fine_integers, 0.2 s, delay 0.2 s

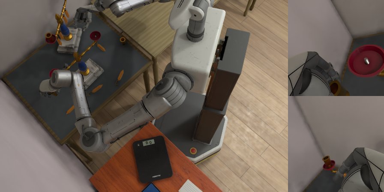R 675 -75 333, 15 79 -59, 98 -19 0, 16, tips 15 28 134, 16 74 136, 7 47 80, -11 43 71. L 718 272 222, 1 0 -100, -96 -26 -1, 24, tips 15 -30 134, 25 -70 135, 6 -71 136, -11 -65 132. Base. Camera -29 705 1702, 17 -34 -92, -95 -31 -7
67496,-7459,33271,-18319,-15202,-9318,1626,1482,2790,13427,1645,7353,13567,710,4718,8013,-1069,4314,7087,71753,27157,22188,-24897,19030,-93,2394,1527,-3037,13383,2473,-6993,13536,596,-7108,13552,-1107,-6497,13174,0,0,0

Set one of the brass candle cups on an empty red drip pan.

67441,-7447,33227,-18322,-15202,-9321,1619,1455,2781,13426,1632,7313,13503,701,4731,7974,-1068,4314,7097,69475,23526,31135,-25534,18255,13,901,1628,-4498,12985,2373,-6180,13305,582,-6450,13341,-1109,-6489,13176,0,1,-1
